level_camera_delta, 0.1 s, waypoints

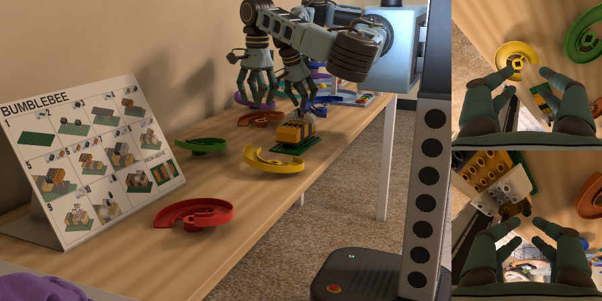R 244 369 1707, 31 93 21, -53 -2 85, 17, tips 19 -17 131, 19 16 131, -19 16 131, -19 -16 131. L 80 302 1411, 1 100 0, -57 0 82, 37, tips 18 27 131, 19 -27 131, -19 -26 131, -19 26 131. Base. Camera 492, 0 30 95, 100 0 0

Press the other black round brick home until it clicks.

R500498500492500511492t500504500i500495500m500496500r500505500 L500500501500500500499t500500500i500501500m500500500r500500500 B500500500
